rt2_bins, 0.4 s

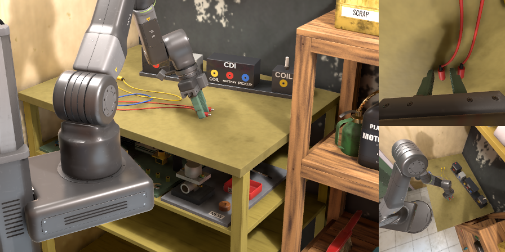R 498 240 15, 26 -25 -93, 69 72 0, 31. Base. Camera -347 -1293 811, 42 80 -43, 89 -46 -1

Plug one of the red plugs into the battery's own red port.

0 127 129 129 128 128 128 254 128 128 128
